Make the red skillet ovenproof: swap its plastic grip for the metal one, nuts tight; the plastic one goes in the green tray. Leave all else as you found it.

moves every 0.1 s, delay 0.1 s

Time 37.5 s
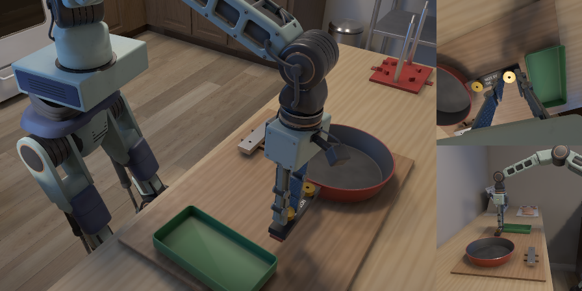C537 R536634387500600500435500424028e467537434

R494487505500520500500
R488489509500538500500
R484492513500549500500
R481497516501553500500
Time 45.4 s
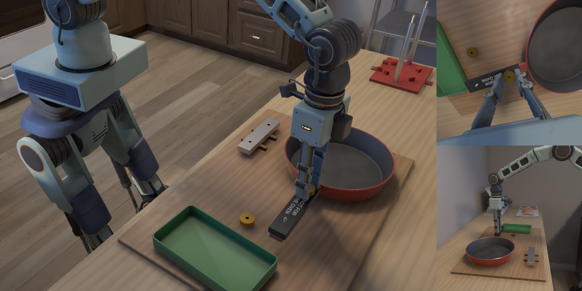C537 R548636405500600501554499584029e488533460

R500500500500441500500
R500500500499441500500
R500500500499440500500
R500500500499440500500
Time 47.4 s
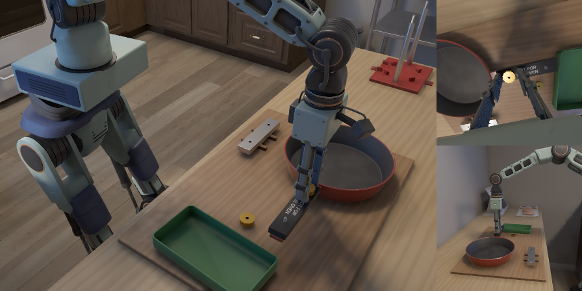C537 R548636405500600500446500416040e475535442

R501500501500550500500
R501499501500558500500
R500500500500560500500
R500500499500559500500
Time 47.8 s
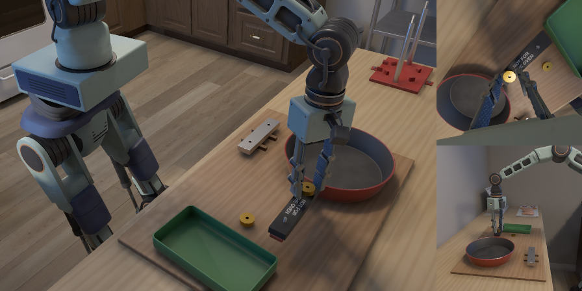C537 R548636406500600500404500471040e477533446

R500500500500559500500
R500499501500559500500
R500499500500559500500
R500500500500559500500
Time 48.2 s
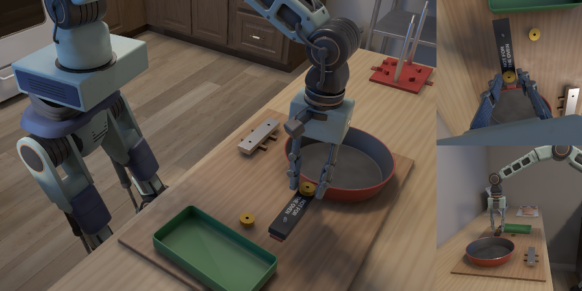C537 R548636406500600501418500557040e481532450

R500501500500559500500
R500500500500558500500e511499514
R500500500500559500500
R500500500500560500500
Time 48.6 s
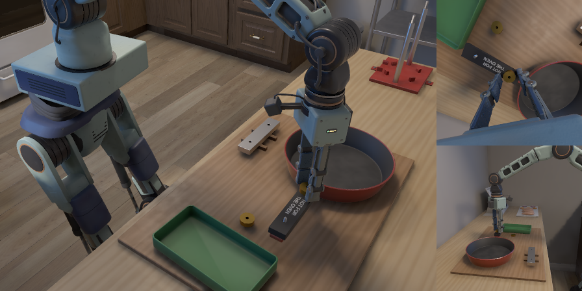C537 R548636405500600501504499600040e486532457

R500501500500560500500
R500500500500558500500
R500500500500559500500
R500500500500560500500
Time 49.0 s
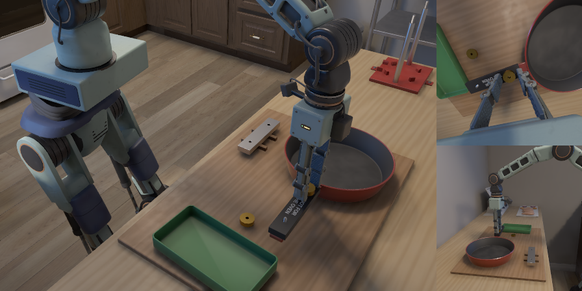C537 R548636405500600500580500559040e490533461

R500500501500560500500
R500500500500560500500
R500500500500560500500
R500500500500559500500
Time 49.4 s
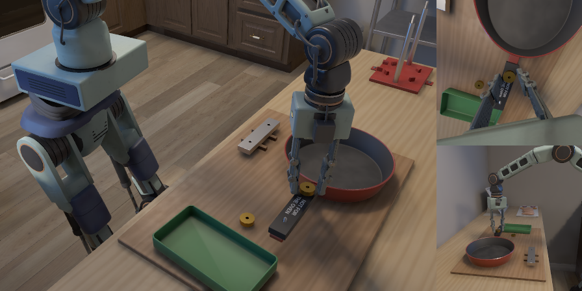C537 R548636405500600500599500484040e492534465

R500500501500560500500
R500500500500560500500
R500500500500559500500e510509511
R500500500500559500500
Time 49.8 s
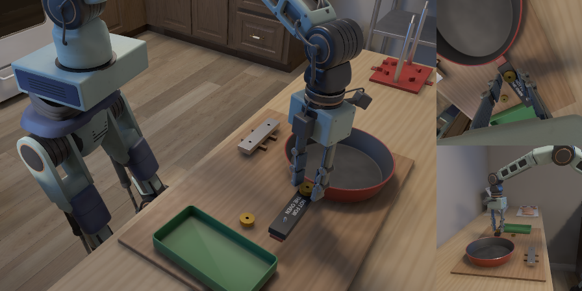C537 R548636405500600501549501413040e496537469

R500501500500559500500
R500500500500559500500
R500500500500557500500
R500500500500542500500
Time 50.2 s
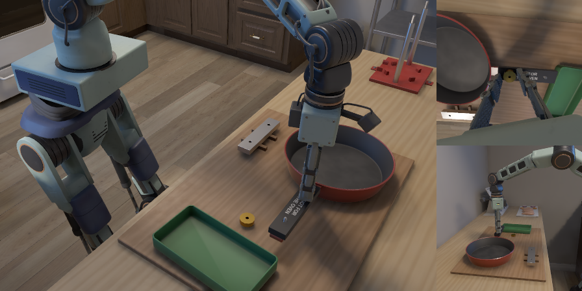C537 R548636405500600501462501407040e499540473

R500500500500525500480
R499501500500512500500
R500501500
hold
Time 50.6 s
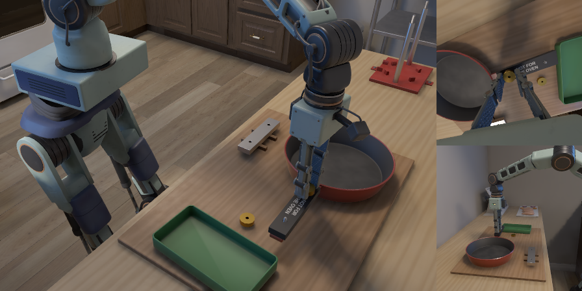C537 R548636405500600501433501425029e501542475

R500500500500500500500
hold
hold
hold
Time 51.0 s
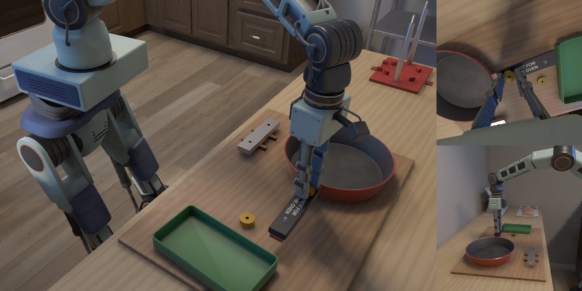C537 R548636405500600501433501425028e501542475

R500500500500475500500
R500500500500450500500
R500500500500442500500
R500500500500441500500e494494494
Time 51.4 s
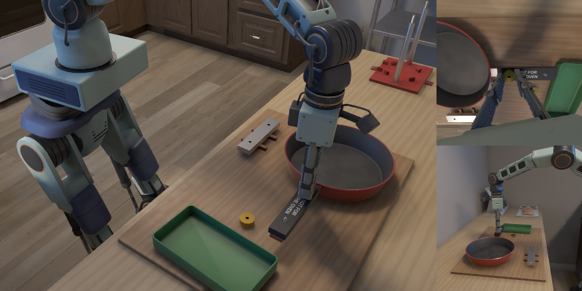C537 R548636405500600501475501403028e499540473

R500500500500440500500
R500500500500441500500
R500500500500442500500
R500500500500441500500
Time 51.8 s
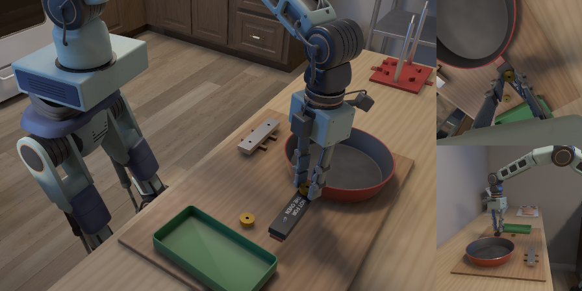C537 R548636405500600501560501420028e496537470

R500500501500440500500
R500500501500441500500
R500500501500440500500
R500500501500441500500
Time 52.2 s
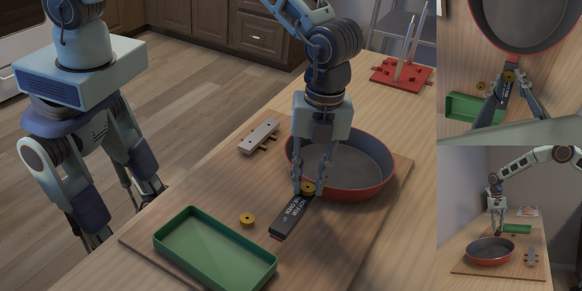C537 R548636405500600500600500509028e492534464

R500500501500441500500
R500500501500442500500
R500500501500440501500
R500500501500441501500
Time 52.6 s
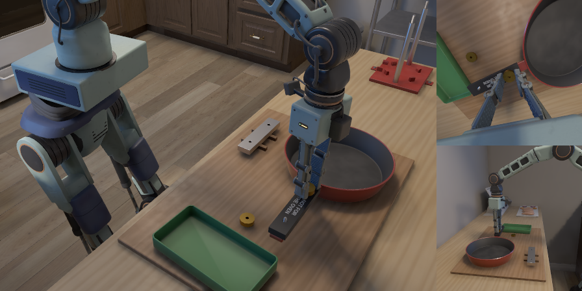C537 R548636405500600500564500577028e488532461

R500500500500440501500e494500491
R500500500500440500500
R500500500500441500500
R500500500500441500500
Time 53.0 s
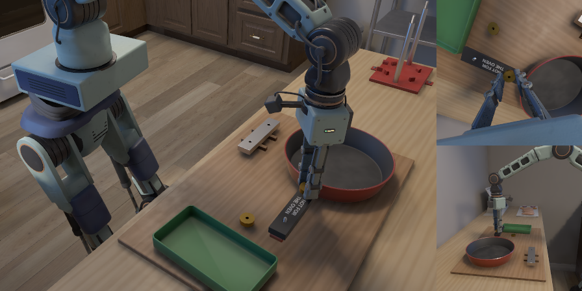C537 R548636405500600501479500598028e485532456

R500500500500441500500
R500500500500441500500
R500500500500440500500
R500500500500440500500
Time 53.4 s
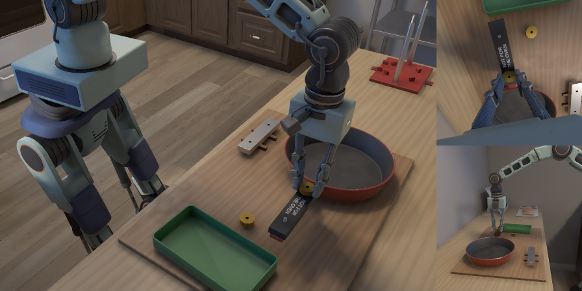C537 R548636406500600501411500545028e481532451

R500500500500440500500
R500500500500441500500
R500501500500440500500
R500501500500443500500
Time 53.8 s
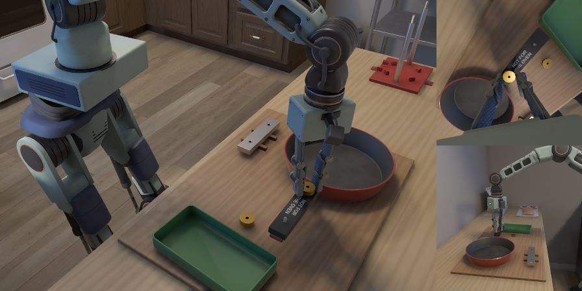C537 R548636406500600501415501448028e476533445

R500501500500457500500
R500501500500474500512
R501501500500488500500
hold
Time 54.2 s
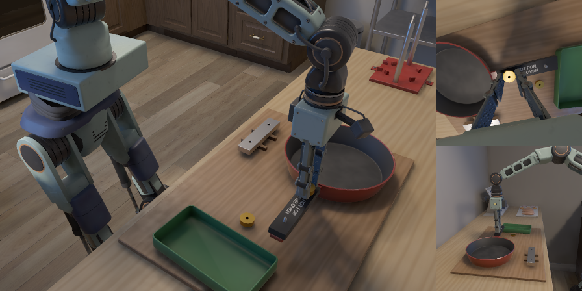C537 R548636406500600501445501416032e475534442

hold
hold
hold
R499500500500525500500
R499499500500550500500
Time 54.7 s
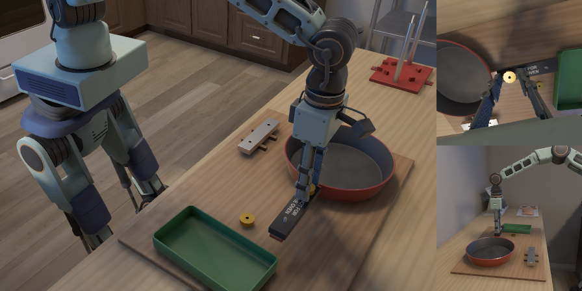C537 R549636406500600501446501416040e475535442

R500499500500558500500
R500500500500560500500
R500500500500560500500
R500500500500560500500
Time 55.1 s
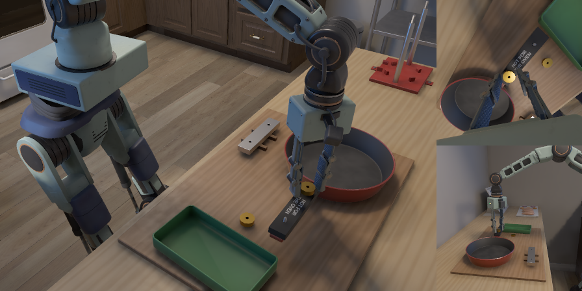C537 R548636405500600501402501481040e478533446

R500500500500558500500
R500500500500559500500
R500500500500559500500
R500500500500560500500
